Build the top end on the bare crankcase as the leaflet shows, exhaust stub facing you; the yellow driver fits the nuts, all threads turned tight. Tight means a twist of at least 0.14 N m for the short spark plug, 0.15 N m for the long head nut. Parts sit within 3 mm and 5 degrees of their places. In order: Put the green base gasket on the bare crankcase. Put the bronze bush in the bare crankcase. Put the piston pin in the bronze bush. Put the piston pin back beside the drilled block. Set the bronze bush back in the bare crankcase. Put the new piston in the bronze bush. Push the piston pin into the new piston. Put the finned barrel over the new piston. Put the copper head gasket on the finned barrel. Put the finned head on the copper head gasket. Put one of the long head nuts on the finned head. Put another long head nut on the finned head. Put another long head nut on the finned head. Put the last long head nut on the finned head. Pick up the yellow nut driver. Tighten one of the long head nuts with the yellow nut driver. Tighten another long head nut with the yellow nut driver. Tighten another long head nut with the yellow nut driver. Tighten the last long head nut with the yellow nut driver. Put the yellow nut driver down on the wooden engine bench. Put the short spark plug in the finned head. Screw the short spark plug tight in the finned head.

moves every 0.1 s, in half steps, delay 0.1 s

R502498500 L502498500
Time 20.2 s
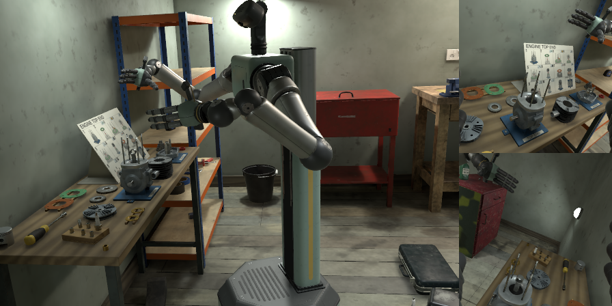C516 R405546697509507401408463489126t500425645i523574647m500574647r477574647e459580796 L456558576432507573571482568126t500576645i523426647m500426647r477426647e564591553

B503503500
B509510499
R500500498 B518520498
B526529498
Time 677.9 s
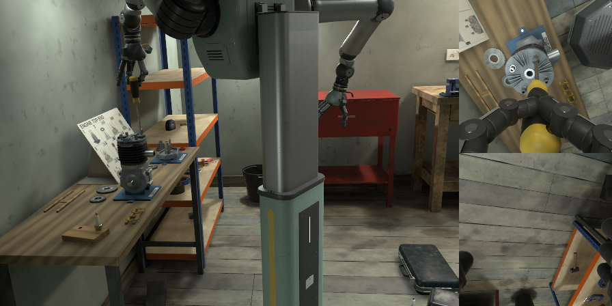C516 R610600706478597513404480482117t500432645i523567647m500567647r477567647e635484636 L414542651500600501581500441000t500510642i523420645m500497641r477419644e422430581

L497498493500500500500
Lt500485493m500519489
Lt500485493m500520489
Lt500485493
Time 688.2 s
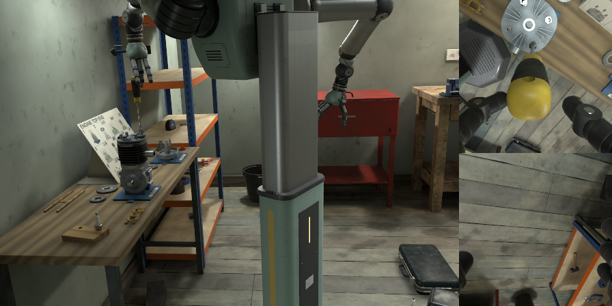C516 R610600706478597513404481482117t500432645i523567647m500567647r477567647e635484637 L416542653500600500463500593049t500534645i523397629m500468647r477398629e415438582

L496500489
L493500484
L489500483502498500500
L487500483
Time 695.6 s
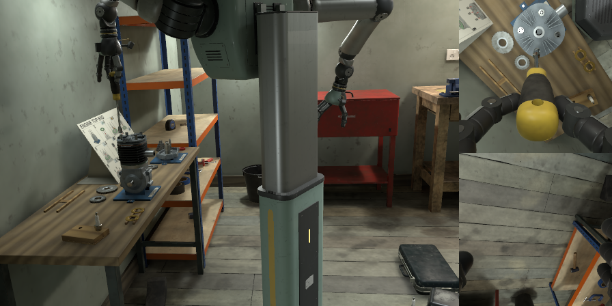C516 R609600706478597513404481482117t500432645i523567647m500567647r477567647e635484637 L397537637499600500564501423025t500524644i523419644m500481646r477421645e400445564

hold
hold
hold
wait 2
L501502496
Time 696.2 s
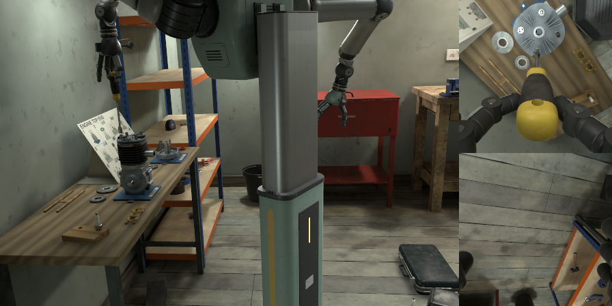C516 R609600706478597513404481482117t500432645i523567647m500567647r477567647e635484637 L397536637499600501564501424025t500524644i523419644m500481646r477421645e400445564

L501504494
L501506496
L501506496
L501506496
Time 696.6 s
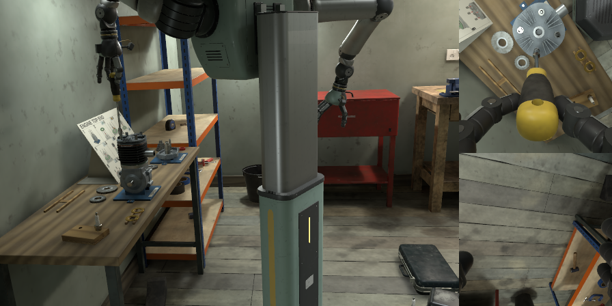C516 R609600706478597513404481482117t500432645i523567647m500567647r477567647e635484637 L397538637499600501564501424025t500524644i523419644m500481646r477421645e399446564

L501498496
hold
hold
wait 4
L501498496500504500500
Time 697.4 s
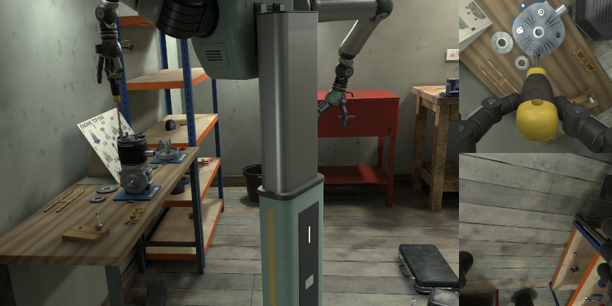C516 R609600706478597513404481482117t500432645i523567647m500567647r477567647e635484637 L397538637499600501564501424025t500524644i523419644m500481646r477421645e399446564

L501498496500508500500
L500500498502514500500
L501500496502520500500
L499500496500522500500
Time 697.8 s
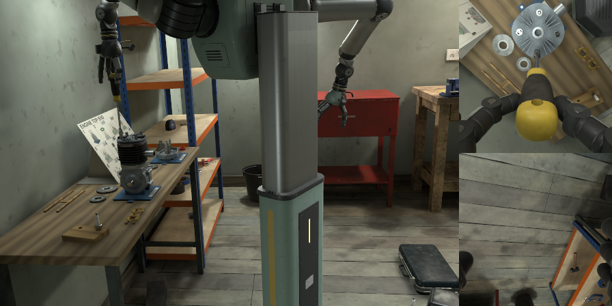C516 R610600706478597513404481482117t500432645i523567647m500567647r477567647e635484637 L397538637499600501556502417025t500524644i523419644m500481646r477421645e399446564

L499500496500522500500
L500498498500524500500
L501498496500524500500
L501500496500522500500
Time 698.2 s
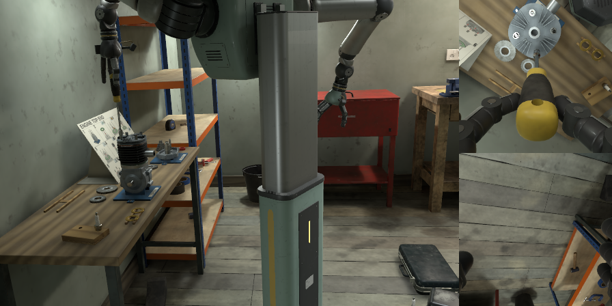C516 R609600706478597513404481482117t500432645i523567647m500567647r477567647e635484637 L397538637500600501541501409025t500524644i523419644m500481646r477421645e400445564

L501500496500522500500
L501500496502524500500
L500500498502522500500
L499500496500518500500
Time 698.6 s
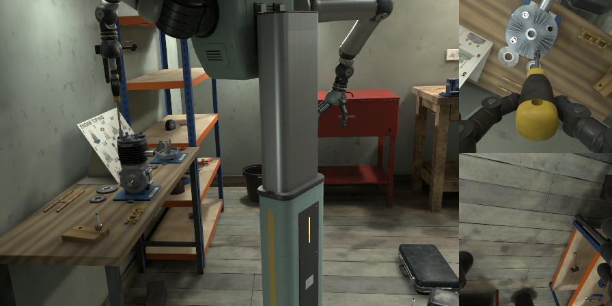C516 R610600706478597513404481482117t500432645i523567647m500567647r477567647e635484637 L397538637500600502525502403025t500524644i523419644m500481646r477421645e400445564

L499500496500514500500
L500500498500510500500
hold
L501498496
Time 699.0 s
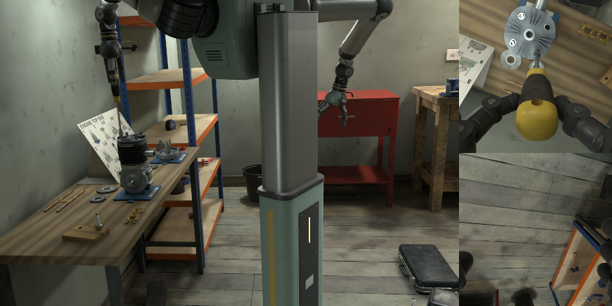C516 R609600706478597513404481482117t500432645i523567647m500567647r477567647e635484637 L397539637500600501517501401025t500524644i523419644m500481646r477421645e400445564

hold
hold
L501502496500504500500
L501506496500510500500
L500508498500512500500
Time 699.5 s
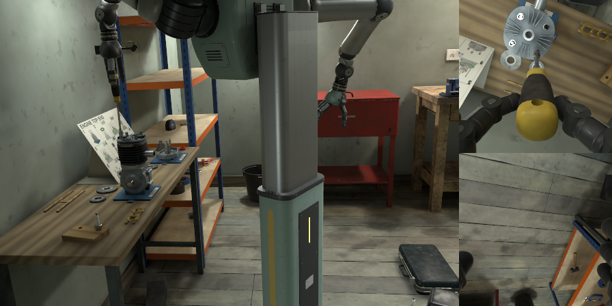C516 R609600706478597513404481482117t500432645i523567647m500567647r477567647e635484637 L397539637500600501514501401025t500524644i523419644m500481646r477421645e400445564

L498508498502514500500
L499504496502510500500
hold
hold
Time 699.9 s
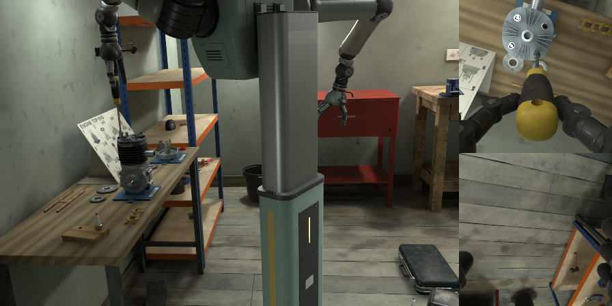C516 R609600706478597513404481482117t500432645i523567647m500567647r477567647e635484637 L397540637500600502507502400025t500524644i523419644m500481646r477421645e400445564

hold
L500498498500524500500
L500500498500552500500
L501500496502580500500e512482503
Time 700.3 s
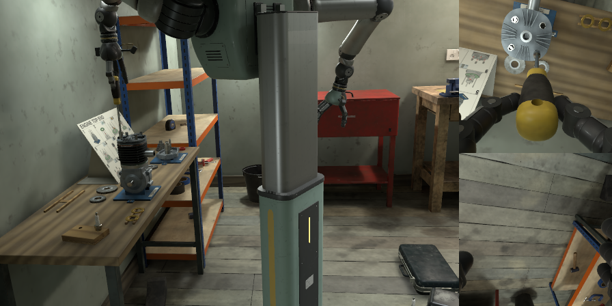C516 R609600706478597513404481482117t500432645i523567647m500567647r477567647e635484637 L397540637500600501488501401025t500524644i523419644m500481646r477421645e400445564

L499498494502600500500
L499498494500608500500e509488504
L501498496500612500500
L501498496500612500500e501502504
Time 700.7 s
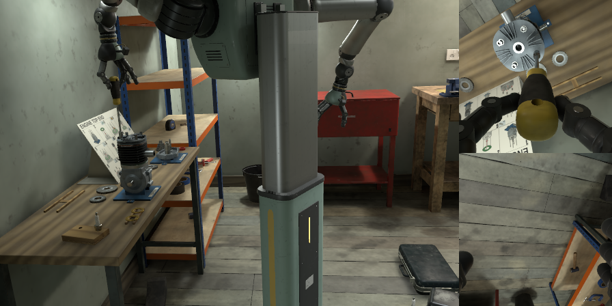C516 R609600706478597513404481482117t500432645i523567647m500567647r477567647e635484637 L397541637502600501421502438025t500524644i523419644m500481646r477421645e403441565

L501498496502614502500
L499498496502612502500e503500507
L501498496500612500500e502500509
L501498496500612500500e502502509
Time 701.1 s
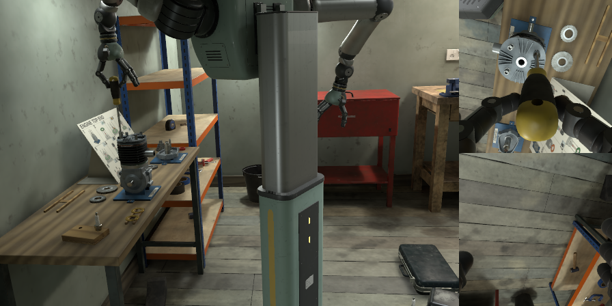C516 R609600706478597513404481482117t500432645i523567647m500567647r477567647e635484637 L397541637502600500402502518025t500524644i523419644m500481646r477421645e403441566

L501498496500614502500e503502507
L501498496500612502500
L501498496500612500500e501502506
L501498496500612500500
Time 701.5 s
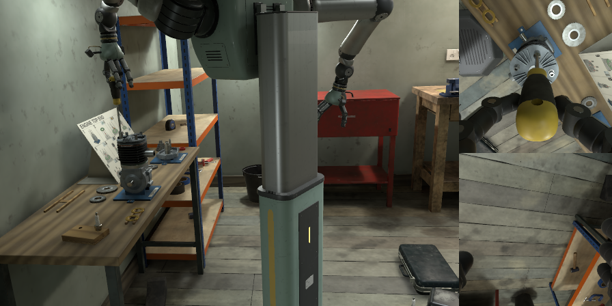C516 R610600706478597513404481482117t500432645i523567647m500567647r477567647e635484637 L397541637501600499449502586025t500524644i523419644m500481646r477421645e403441566

L499498496500612500500e502500502
L501498496500612502500
L501498496500612502500e500502502
L501498496500612500500e494506499
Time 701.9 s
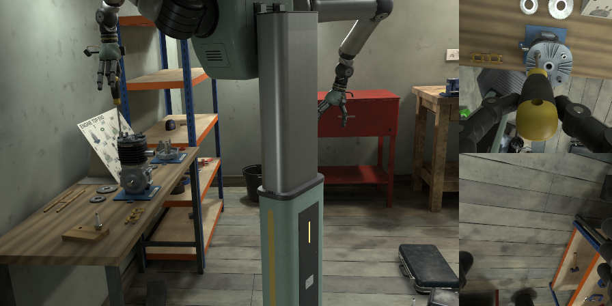C516 R609600706478597513404481482117t500432645i523567647m500567647r477567647e635484637 L397541637499600498531502595025t500524644i523419644m500481646r477421645e404441567

L499498496500612500500e497502497
L499498496500612502500e502498498
L501498496500612502500e502498498
L500498498500612500500
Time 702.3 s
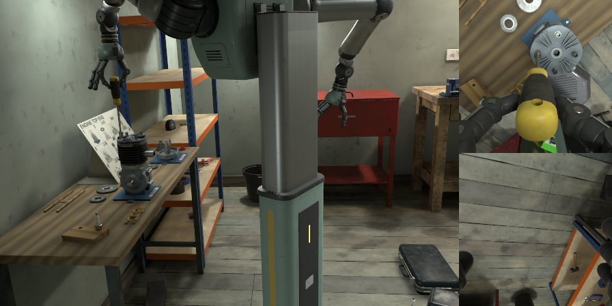C516 R609600706478597513404481482117t500432645i523567647m500567647r477567647e635484637 L397541637498600500592502540025t500524644i523419644m500481646r477421645e404441566

L500498498500608500500
L501498496500588502500
L501498496502564502500
L499498496502534500500
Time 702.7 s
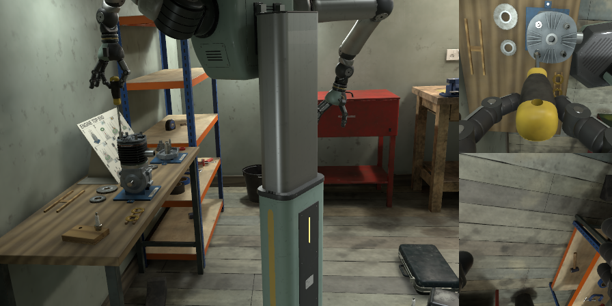C516 R610600706478597513404481482117t500432645i523567647m500567647r477567647e635484637 L397541637498600501597502475025t500524644i523419644m500481646r477421645e406437566

L499498496500512500500
L499498496500502500500
hold
Lt500480493m500530486r500501500
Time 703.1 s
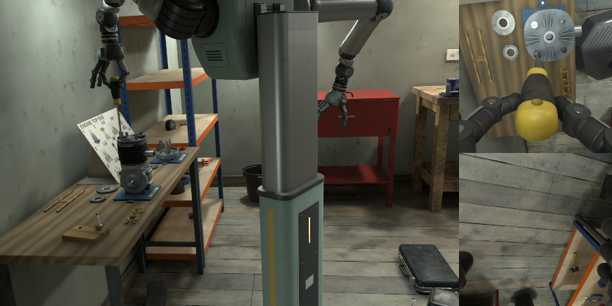C516 R609600706478597513404481482117t500432645i523567647m500567647r477567647e635484637 L397541637499600501595502470025t500524644i523419644m500481646r477421645e406437566

L500498498500500498500t500493498m500511497r500501500
L500498498498500498500t500501500m500500501r500499500
L501498496498498498500m500500499r500499500
Lm500500499
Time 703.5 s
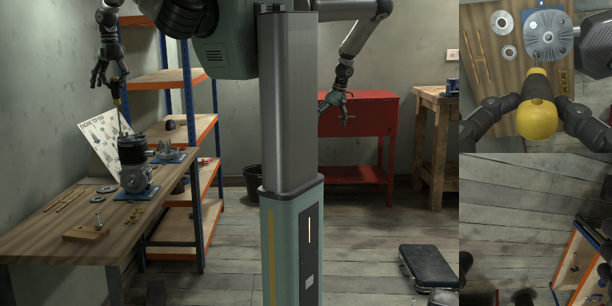C516 R609600706478597513404481482117t500432645i523567647m500567647r477567647e635484637 L397541637500600500595500470029t500526645i523419644m500479647r477421645e406437566

L501500496500496500500t500500499m500500499
L501498496500490500500t500503500m500498500
L501498496500478500500t500507500i500493496m500492500r500492496
L499498496500466500500t500509501i500488493m500490500r500486492
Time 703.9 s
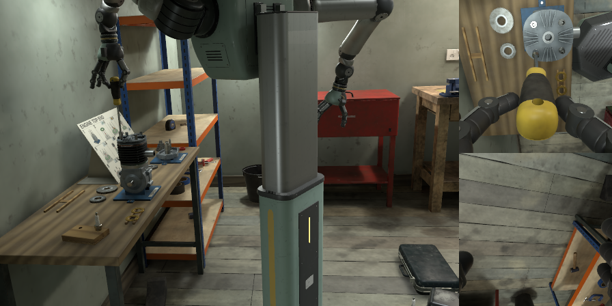C516 R610600706478597513404481482117t500432645i523567647m500567647r477567647e635484637 L397541637500600500598500479035t500528644i523418644m500476647r477420644e406438566

L499500496500446498500t500506501i500484489m500493500r500486492
L499500496500424498500t500502500i500487490m500497500r500487491
L501500496500404500500t500499500i500492493r500489492
L501498496500392500500r500492493
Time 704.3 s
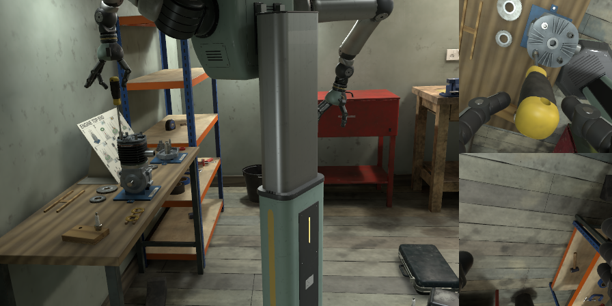C516 R609600706478597513404481482117t500432645i523567647m500567647r477567647e635484637 L397541637500600500595500532046t500533645i523405636m500469647r477403634e403442565

L500498498500388500500r500495496e486520499
L500500498500386500500i500494495
L501500496500384500500i500494495
L501500494500386498500i500494495
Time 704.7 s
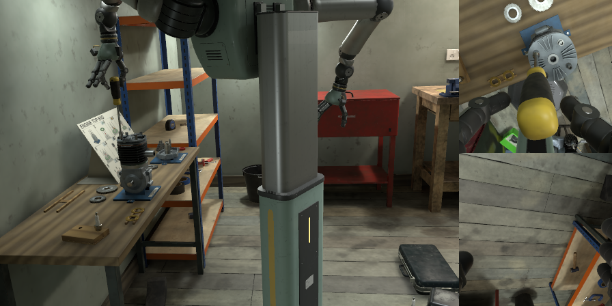C516 R610600706478597513404481482117t500432645i523567647m500567647r477567647e635484637 L397541637500600500537500593045t500532645i523402633m500469647r477398629e399447565

L501498496502386498500e498506500
L498498498500386500500
L501498496500388500500e503496505
L501498496500386500500e502496502
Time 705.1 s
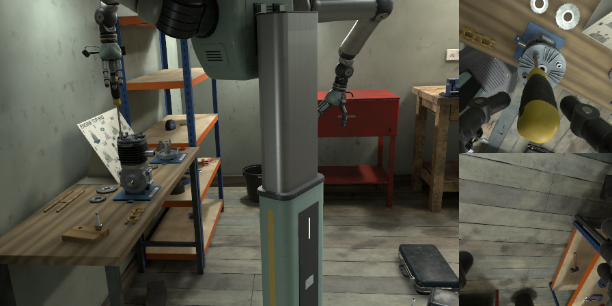C516 R610600706478597513404481482117t500432645i523567647m500567647r477567647e635484637 L397541637500600500454500589045t500532645i523398630m500469647r477398630e398448564

L500498498500384498500e503494503
L501500496500384498500
L499498496500386500500e500502502
L499500496500388500500e503498503
